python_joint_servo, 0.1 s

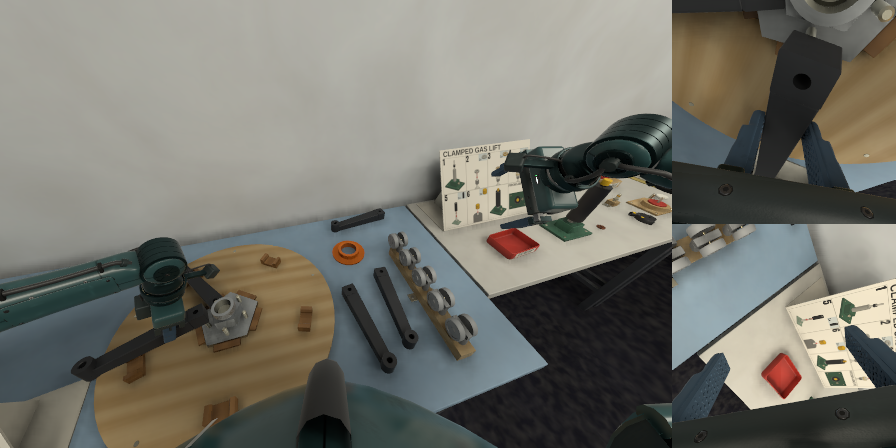R joints 126 78 -120 113 -104 61 -52, 512 -384 308, 62 0 -78, 78 0 62, 110. L joints 63 65 -83 116 64 -98 -4, 358 354 93, -10 34 -93, -84 -53 -11, 36. Torso joints 421. Base. Camera 114 -3 579, 77 -3 -64, -4 -100 0
right.servo_j([2.195, 1.370, -2.086, 1.968, -1.819, 1.060, -0.902])
right.gripper.move(0.110)
left.servo_j([1.091, 1.140, -1.447, 2.028, 1.114, -1.716, -0.076])
left.gripper.move(0.036)
torso.move(0.421)
base.move(0.000, 0.000, 0.000)

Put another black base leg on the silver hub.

left.servo_j([1.081, 1.135, -1.452, 2.024, 1.105, -1.710, -0.070])
left.gripper.move(0.028)
